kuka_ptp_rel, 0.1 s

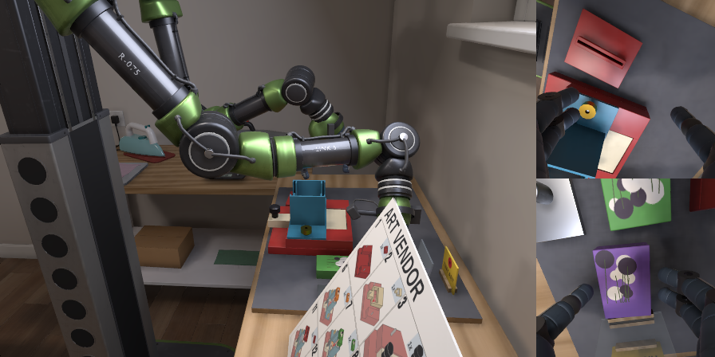R joints -13 28 63 -39 -102 -78, 616 -166 43, 0 0 -100, 6 100 0, 66, tips 0 -42 145, 12 41 147, -12 41 147. L joints -16 0 115 -21 -81 -150, 499 141 125, 0 0 -100, 96 29 0, 94, tips 0 56 145, 12 -55 147, -12 -55 147. Torso joints 730. Base. Camera 479 -817 506, -13 91 -39, 99 12 -5

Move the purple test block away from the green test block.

R: GRIP(66.5)
L: GRIP(94.7)
